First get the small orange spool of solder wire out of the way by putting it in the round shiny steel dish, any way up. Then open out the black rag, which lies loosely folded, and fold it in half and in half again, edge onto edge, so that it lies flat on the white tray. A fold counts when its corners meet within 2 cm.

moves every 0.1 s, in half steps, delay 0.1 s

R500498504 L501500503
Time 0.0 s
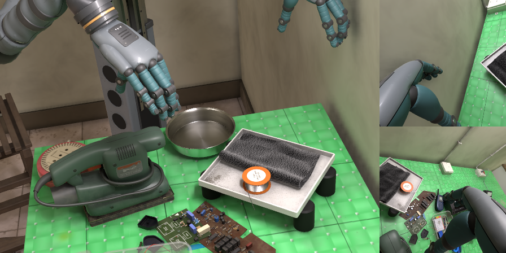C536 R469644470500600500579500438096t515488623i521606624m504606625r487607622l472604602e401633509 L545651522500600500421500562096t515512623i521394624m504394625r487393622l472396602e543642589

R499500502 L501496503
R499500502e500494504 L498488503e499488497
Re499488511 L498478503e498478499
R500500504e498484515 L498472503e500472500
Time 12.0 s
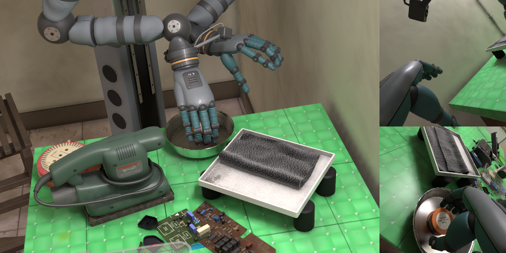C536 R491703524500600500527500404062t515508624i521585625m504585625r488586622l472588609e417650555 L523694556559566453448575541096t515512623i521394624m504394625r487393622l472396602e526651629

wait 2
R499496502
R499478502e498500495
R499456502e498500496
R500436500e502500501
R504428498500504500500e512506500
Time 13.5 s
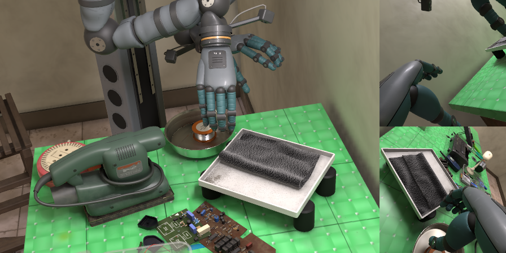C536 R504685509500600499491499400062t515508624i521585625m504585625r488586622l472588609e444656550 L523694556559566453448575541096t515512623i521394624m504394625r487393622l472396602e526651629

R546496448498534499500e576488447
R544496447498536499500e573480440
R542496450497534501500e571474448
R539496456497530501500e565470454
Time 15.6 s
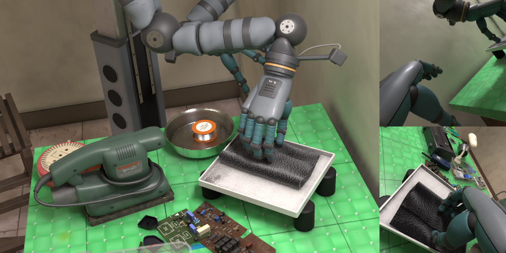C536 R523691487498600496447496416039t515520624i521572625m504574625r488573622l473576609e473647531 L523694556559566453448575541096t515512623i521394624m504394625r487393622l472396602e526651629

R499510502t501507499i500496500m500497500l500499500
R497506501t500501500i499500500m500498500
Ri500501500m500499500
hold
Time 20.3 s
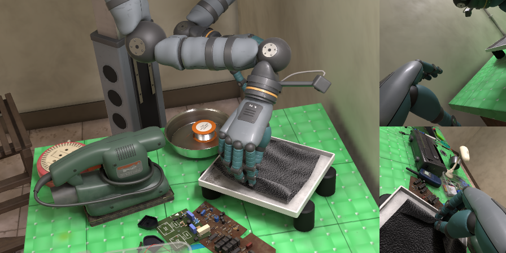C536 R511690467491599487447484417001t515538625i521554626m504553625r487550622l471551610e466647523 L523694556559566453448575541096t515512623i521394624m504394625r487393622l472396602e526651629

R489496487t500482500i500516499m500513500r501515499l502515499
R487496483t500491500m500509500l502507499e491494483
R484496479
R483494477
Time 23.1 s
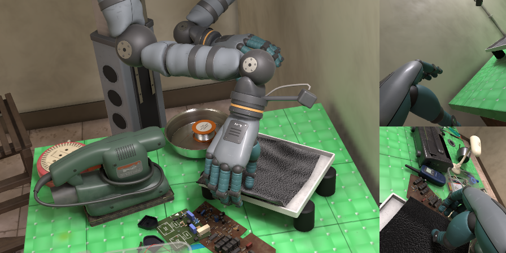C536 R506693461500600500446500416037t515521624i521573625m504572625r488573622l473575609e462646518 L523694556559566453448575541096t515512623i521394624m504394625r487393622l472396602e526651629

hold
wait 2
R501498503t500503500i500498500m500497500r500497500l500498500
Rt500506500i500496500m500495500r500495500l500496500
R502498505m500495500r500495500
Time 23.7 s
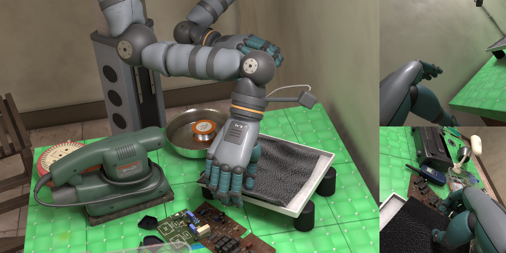C536 R506694461500600500447500415034t515522624i521572625m504571625r488571622l473574609e462646519 L523694556559566453448575541096t515512623i521394624m504394625r487393622l472396602e526651629

Rt500505500i500496500m500495500r500495500l500496500
R502496505t500504500i500496500m500495500r500495500l500495500
R500494504t500504500i500496500m500495500r500495500l500495500
R500490504t499504500i500496500m500495500r500495500l500495500
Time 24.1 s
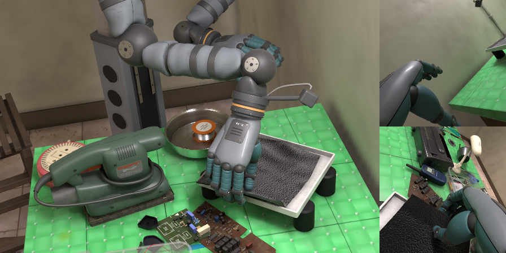C536 R507693461500600500446500416023t516528624i521567625m504565626r488566622l473569609e462646519 L523694556559566453448575541096t515512623i521394624m504394625r487393622l472396602e526651629

R499488502t499504500i500496500m500495500r500495500l500494500
R499488502t500504500i500496500m500495500r500495500l500494500
R499490502t500504500i500496500m500494500r500495500l500494500
R499494502t500504500i500496500m500494500r500495500l500494500
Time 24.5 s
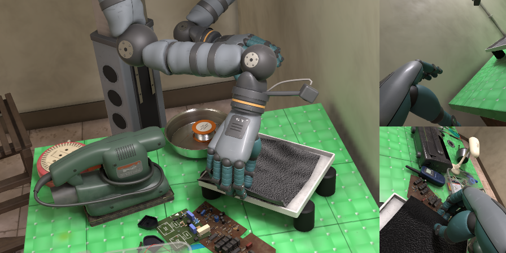C536 R507691462500600500447500415012t515533624i521562625m504558626r488559622l472561610e462646519 L523694556559566453448575541096t515512623i521394624m504394625r487393622l472396602e526651629

R499496502t500504500i500496500m500494500r500494500l500494500
Rt500504500i500496500m500494499r500494500l500494500
Rt500505500i500495500m500494499r500494500l500494500
Rt500505500i500495500m500495500r500494500l500495500
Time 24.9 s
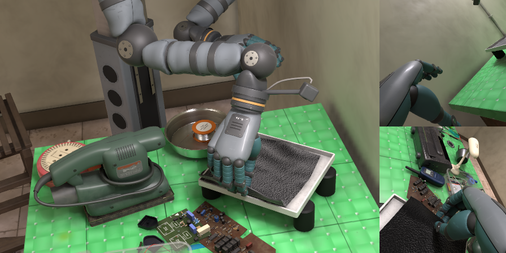C536 R507690461500600500447500416002t515537625i521557625m504551626r488552622l472553610e462646519 L523694556559566453448575541096t515512623i521394624m504394625r487393622l472396602e526651629

Rt500506500i500495500
Rt500508499i500495500m500496499
Rt500504499i500494499
Rt500506498i500495499
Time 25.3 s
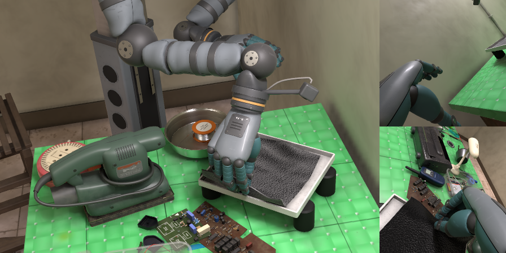C536 R507690461500600500447500416000t515538626i521553626m504550627r488547622l472549610e462646519 L523694556559566453448575541096t515512623i521394624m504394625r487393622l472396602e526651629

Rt501512496i499494498m501494497
Rt501518494i499492497m501493497
Rt501521493i499491496m501493496
R498498503i499491496
hold
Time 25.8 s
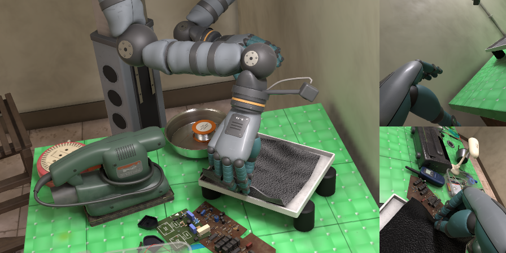C536 R507690461500600500447500416000t515539626i522552626m504550627r488547622l472549610e462646519 L523694556559566453448575541096t515512623i521394624m504394625r487393622l472396602e526651629

Rt501519493
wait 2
R506488513
R513478526
R519480539496500500500
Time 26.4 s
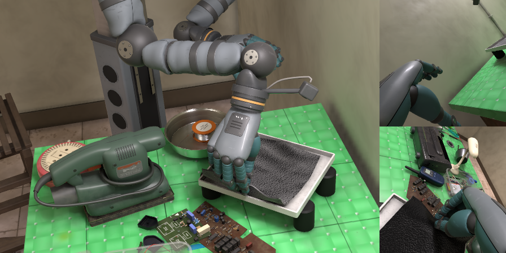C536 R507690463500600500446500416000t515539625i522553626m504550627r488547622l472549610e462646519 L523694556559566453448575541096t515512623i521394624m504394625r487393622l472396602e526651629

R523490548491500500500e506508517
R527496554489498499500
R527498554489498496500
R527500554489500496500
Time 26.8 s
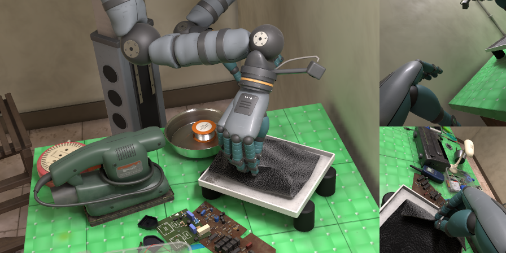C536 R512687472501600494447495415000t515540625i522553626m504550627r488547622l472549610e464648523 L523694556559566453448575541096t515512623i521394624m504394625r487393622l472396602e526651629

R526500556488500498500
R525502553485500498500
R522506550483498497500
R520508546484498500500
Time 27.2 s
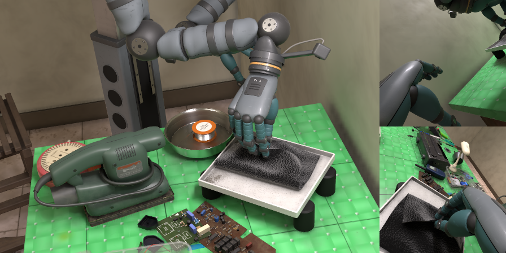C536 R519687483503599484447488416000t515540625i522553626m504550627r488547622l472549610e466650531 L523694556559566453448575541096t515512623i521394624m504394625r487393622l472396602e526651629

R518510540486498501500
R516512532491500500500e512498511
R510512522497500498500e509496500
R506506510
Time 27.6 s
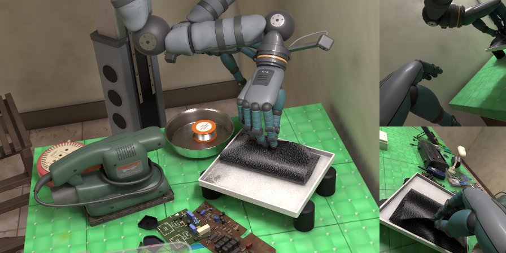C536 R523689492503596474448479417000t515540625i522553626m504550627r488547622l472549610e468651536 L523694557559566453448575541096t515512623i521394624m504394625r487393622l472396602e526651629

hold
hold
hold
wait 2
R496500500
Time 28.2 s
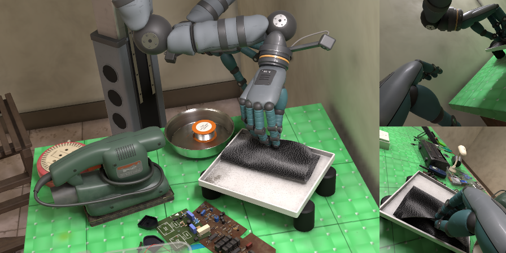C536 R524690493504596473448479417000t515540625i522553626m504550627r488547622l472549610e469651536 L523694557559566453448575541096t515512623i521394624m504394625r487393622l472396602e526651629

hold
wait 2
R501500503t501515494i498492497m500495497r499503500l500502500
R502498505t500502498i499503499m500506499r499511501l497510501
R502498505t500487499i499514500m500516499r499520500l498519501
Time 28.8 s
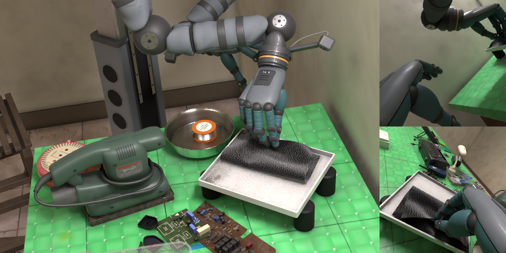C536 R524690493504596473448479417000t515540625i522553626m504550627r488547622l472550610e468651536 L523694557559566453448575541096t515512623i521394624m504394625r487393622l472396602e526651629

R502498505t500481499i500516500m501518499r500521501l500519500
R502498505t500481500i500516499r501512499l502513499
R502496505t500490500i500508499m500509499r501508499l501507499e507496492
R502498505t500497500m500505500l501505499e505496491
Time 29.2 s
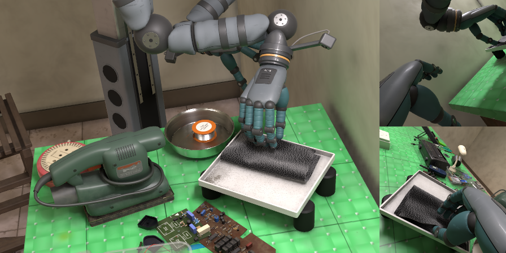C536 R525690494504596473448479417029t515524624i521569626m504568625r487569623l471570610e469651536 L523694557559566453448575541096t515512623i521394624m504394625r487393622l472396602e526651629

R501496507
R502480505
R499466502502500501500
R491464488511502501500
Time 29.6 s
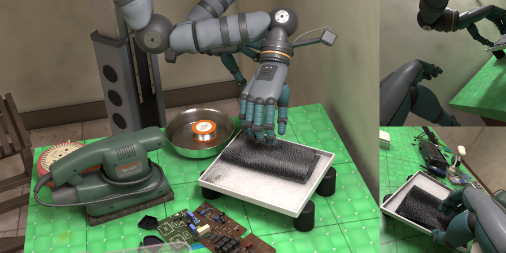C536 R525688495504596473448479417036t515521624i521572625m504572625r488572621l472574609e470650535 L523694557559566453448575541096t515512623i521394624m504394625r487393622l472396602e526651629

R484468472518502501500
R481476469522502501500
R482484471520502502500
R488490484511500501500
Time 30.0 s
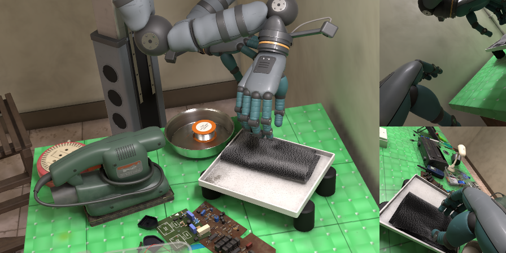C536 R523681491503599485447489416036t515521624i521572625m504572625r488573621l472575609e470649531 L523694556559566453448575541096t515512623i521394624m504394625r487393622l472396602e526651629

R495496497
hold
R499500502500500500500
R500504500
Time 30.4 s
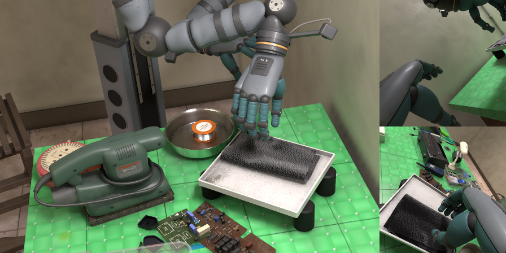C536 R521680489502599490447493416036t515521624i521572625m504572625r488573621l472575609e469648529 L523694557559566453448575541096t515512623i521394624m504394625r487393622l472396602e526651629

R505520496508500502500
R508536493514502503500
R508540493512502502500
R505538496509500500500
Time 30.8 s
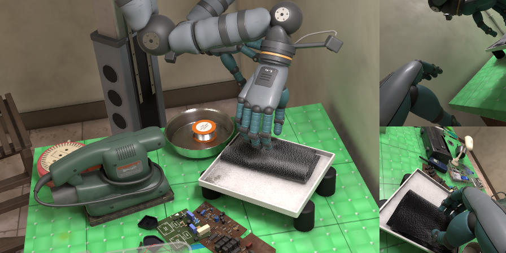C536 R523686488500600497446497416036t515521624i521572625m504572625r488573621l472575609e471648529 L523694556559566453448575541096t515512623i521394624m504394625r487393622l472396602e526651629

R498532496
R494526494
R486516480
R477504464
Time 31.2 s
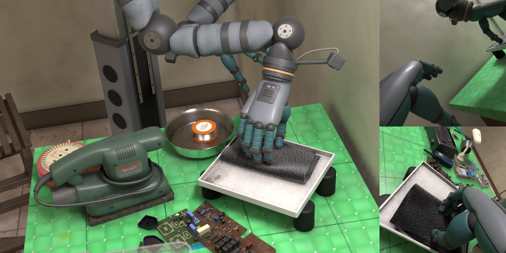C536 R523693486500600500447500415036t515521624i521572625m504572625r488573621l472575609e472647529 L523694557559566453448575541096t515512623i521394624m504394625r487393622l472396602e526651629

R472500456
R472500456
R474500457e485494471
R475498458
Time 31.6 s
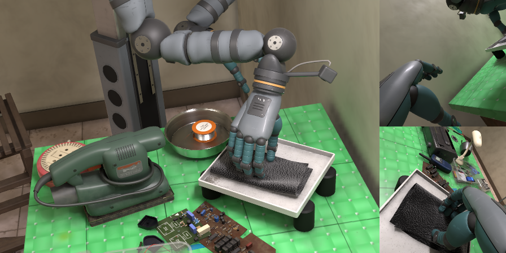C536 R517693477500600500446500416036t515521624i521572625m504572625r488573621l472575609e468647525 L523694556559566453448575541096t515512623i521394624m504394625r487393622l472396602e526651629

R482488471i500500501
R492476486500498500500
R504466493500488500500
R513462494500478500500
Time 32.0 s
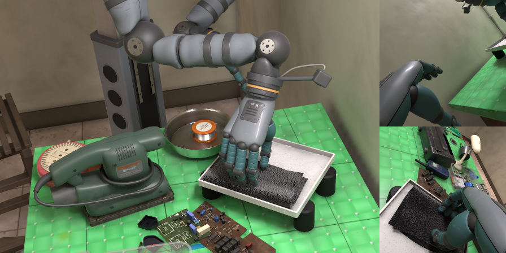C536 R514690471500600500448500415037t515521624i521572626m504572625r488573621l472575609e466646521 L523694556559566453448575541096t515512623i521394624m504394625r487393622l472396602e526651629

R513472494502472501500i500500499
R510486494502468501500
R509494496502464501500
R509496496503464499500
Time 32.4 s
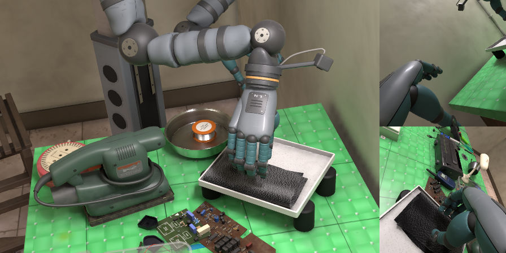C536 R517685469499600501465501406036t515521624i521572625m504572625r488573621l472575609e463646518 L523694556559566453448575541096t515512623i521394624m504394625r487393622l472396602e526651629

R507498495503464499500
R506498497502464501500
R508498498502462501500
R509498496503462499500
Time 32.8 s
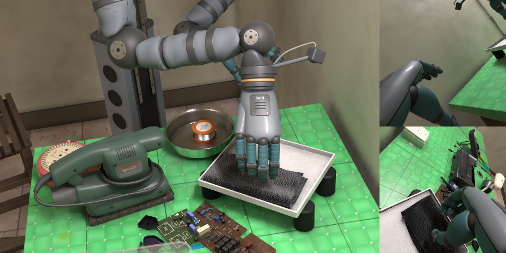C536 R519684468498600503497503400036t515521624i521572625m504572625r488573621l472575609e458646515 L523694556559566453448575541096t515512623i521394624m504394625r487393622l472396602e526651629

R509498496503464499500
R509496496502464501500
R506496497502464501500
R508498498503464499500e481488477
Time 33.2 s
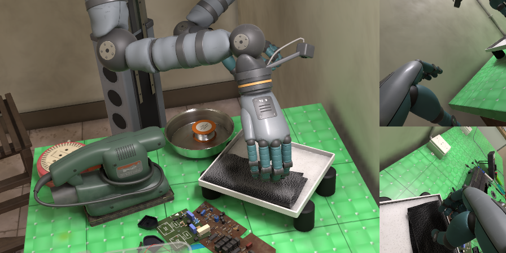C536 R521684467496600504525505403036t515521624i521572625m504572625r488573621l472575609e454644512 L523694556559566453448575541096t515512623i521394624m504394625r487393622l472396602e526651629

R508498498503464499500
R507498495501464498500
R507496495501464498500
R509496496502464501500
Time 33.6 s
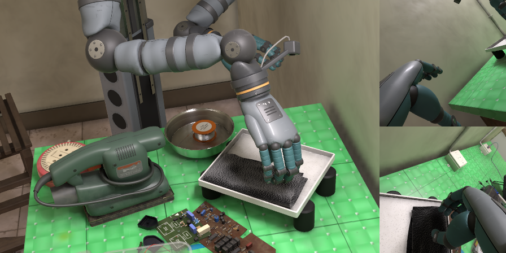C536 R523684466496600504551506414036t515521624i521572625m504572625r488573621l472575609e450642508 L523694556559566453448575541096t515512623i521394624m504394625r487393622l472396602e526651629

R509496496502464501500
R508498498502464501500
R508498498503464499500
R506496497503466499500
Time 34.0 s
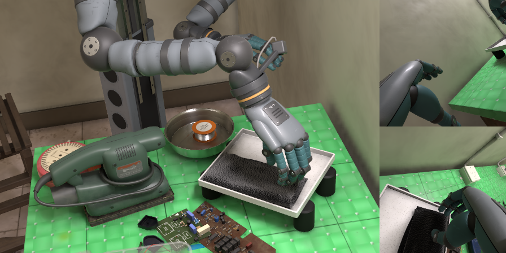C536 R525684465493600505573508432036t515521624i521572625m504572625r488573621l472575609e448639504 L523694556559566453448575541096t515512623i521394624m504394625r487393622l472396602e526651629

R505496498500474500500
R504498500500482500500
hold
hold
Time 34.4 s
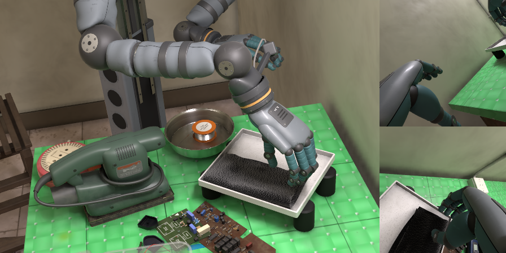C536 R526684464493600505584509447036t515521624i521572625m504572625r488573621l472575609e448636501 L523694556559566453448575541096t515512623i521394624m504394625r487393622l472396602e526651629

hold
R499498502
hold
R500498504
R502498505
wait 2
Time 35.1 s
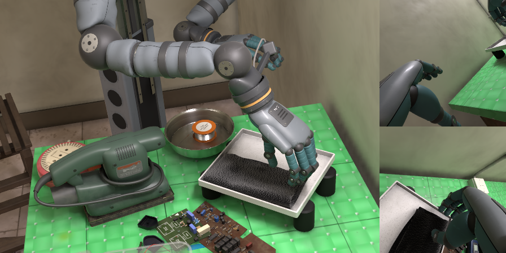C536 R527683464493600505584509446036t515521624i521572625m504572625r488573621l472575609e449636501 L523694556559566453448575541096t515512623i521394624m504394625r487393622l472396602e526651629

R499498502
R501500503
R508514507
R514530512
R512534511
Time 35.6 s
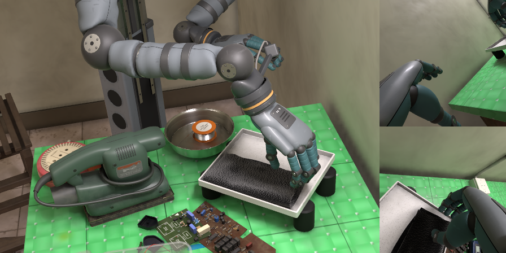C536 R528686464493600505584509446036t515521624i521572625m504572625r488573621l472575609e449637502 L523694556559566453448575541096t515512623i521394624m504394625r487393622l472396602e526651629

R506530506
R501526503
R500524504
hold
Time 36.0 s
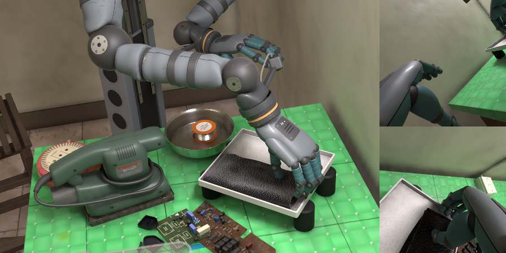C536 R529693465493600505584509446036t515521624i521572625m504572625r488573621l472575609e452638504 L523694556559566453448575541096t515512623i521394624m504394625r487393622l472396602e526651629

R498506503
hold
Rm500503501
Rt500502500i500499500m500499501r500497500l500497500
R495504504t500505500i500496500m500497501r500495500l500495500
R493504505l500495500
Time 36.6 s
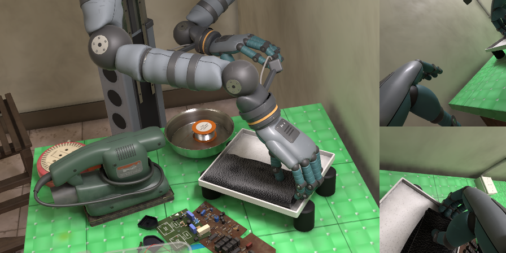C536 R529693465493600504584508446035t515521624i521572625m504570625r488572621l472574609e452639504 L523694556559566453448575541096t515512623i521394624m504394625r487393622l472396602e526651629

R493502505t500504500i500496500m500496500r500495500l501495500
R492500507t500504500i500496500m500495500r500495500l501495500
R492500507t500504500m500495500r500495500l500495500
R493500505t500503500i500496500m500495500r500495500l500495500
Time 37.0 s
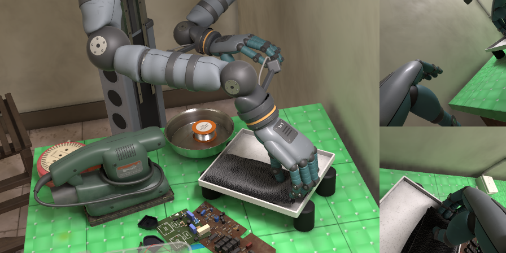C536 R528694466493600504584508446025t515527624i521567625m504565625r488566622l473567609e451639504 L523694556559566453448575541096t515512623i521394624m504394625r487393622l472396602e526651629

R493500505t500503500i500496500m500495500r500495500l500495500
R493500505t500503500i500496500m500495500r500495500l500495500
R494500506t500503500i500496500m500495500r500495500l500495500
R494498506t500503500i500496500m500495500r500495500l500495500
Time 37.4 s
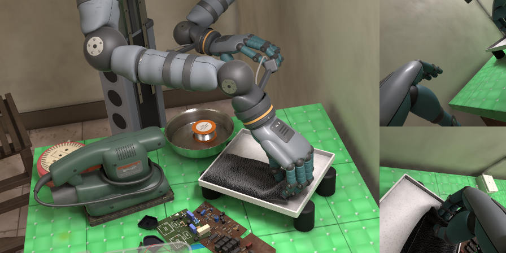C536 R527694467493600505584508446015t515531624i521562625m504559625r488559622l472561609e449639505 L523694556559566453448575541096t515512623i521394624m504394625r487393622l472396602e526651629

R494500506t500503500i500496500m500495500r500495500l500495500
R494500506t500504500i500496500m500494499r500495500l500495500
Rt500504500i500495500m500494499r500495500l500495500
Rt500505500i500495500m500494499r500495500l500495500
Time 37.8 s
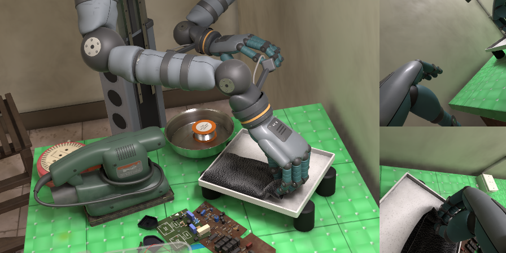C536 R526694467493600505584508446008t515533624i521558625m504554626r488553622l472555609e448639505 L523694556559566453448575541096t515512623i521394624m504394625r487393622l472396602e526651629

Rt500506500i500494500m500493499r500495500l500496500
Rt500502500i500494500
Rt500502499i500493499m500497498
Rt500507498m500496498
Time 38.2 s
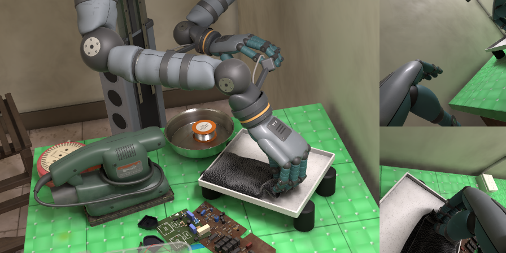C536 R526694467493600505584508446005t515533626i521555627m504552627r487548622l472550609e448639505 L523694556559566453448575541096t515512623i521394624m504394625r487393622l472396602e526651629

Rt501513497i499494498m501495498
Rt501519495i499493497m501493497
R498498503t502522493i499491496m501492496
R495482504
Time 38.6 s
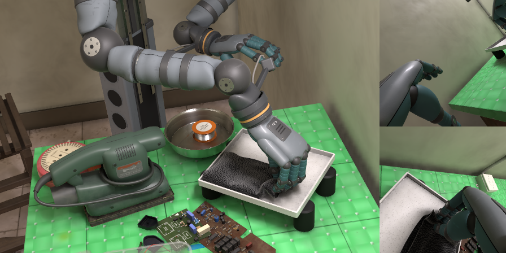C536 R526694468493600505584509446004t515533626i521553626m504551627r487547622l472549609e448639505 L523694556559566453448575541096t515512623i521394624m504394625r487393622l472396602e526651629

R492466507
R488456509498498499500
R483456513498498496500
R470462520495500493500
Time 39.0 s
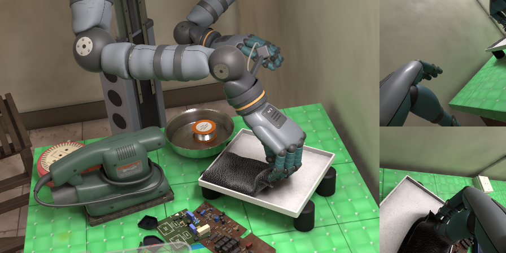C536 R524686469493600504584508447003t515534625i522553626m504551627r487547622l472549609e445639504 L523694556559566453448575541096t515512623i521394624m504394625r487393622l472396602e526651629

R456472528493502489500
R449482533492500486500
R446488534491500483500
R450498531489500480500
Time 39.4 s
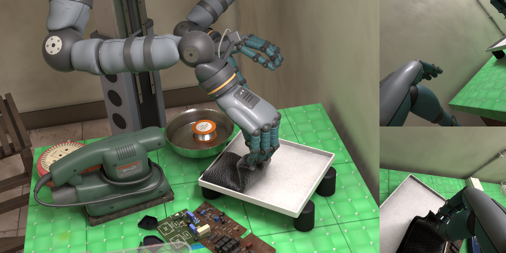C536 R514681474503600498584497446003t515535625i522553626m504552627r487547622l472549609e431638506 L523694556559566453448575541096t515512623i521394624m504394625r487393622l472396602e526651629

R455508530488500481500
R465516526490500485500
R475522520493500489500
R482526515497500494500
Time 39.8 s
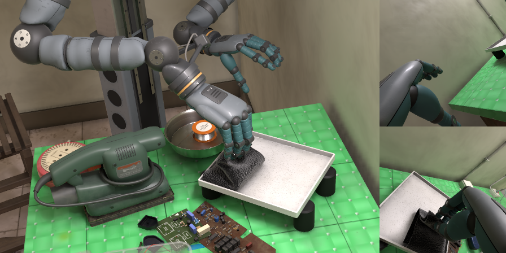C536 R506683480516598490583481447003t515535625i522554626m504552627r487547622l472549609e415637514 L523694556559566453448575541096t515512623i521394624m504394625r487393622l472396602e526651629

R488524509
R494516506
hold
hold
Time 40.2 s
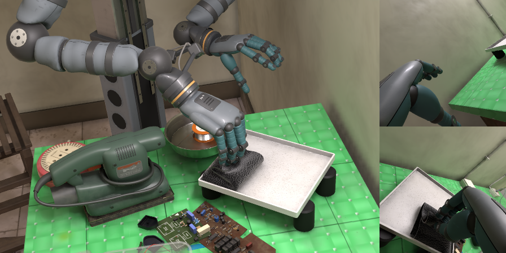C536 R504687481518598489583479448003t515535625i522554626m504552627r487547622l472549609e412638518 L523694556559566453448575541096t515512623i521394624m504394625r487393622l472396602e526651629

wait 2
R498500503t501515495i499493497m500496497r500503500l499503501
R495500504t500499499i499508500m500511500r499513502l497514503
R495498504499500502500t500480500i499521501m500524500r498530501l498528502
R495498504501500503500t500473500i499523500m501528500r499531501l500529500
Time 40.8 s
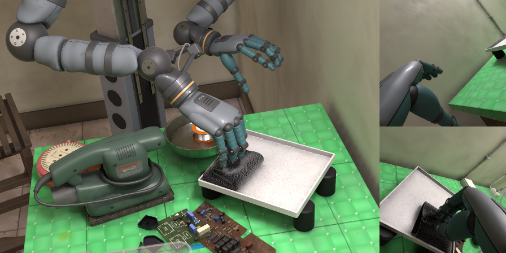C536 R503688481517598489583479448008t515535624i521558626m503558627r487555623l470558612e411638518 L523694556559566453448575541096t515512623i521394624m504394625r487393622l472396602e526651629

R495500504504500505500t500476500i499517499m501519498r501521499
R494500506505500507500t500488499i500513498m500511498r502509498l501512497
R494500506504500509500r501505498l502506498
R497498505505498507500t500499500
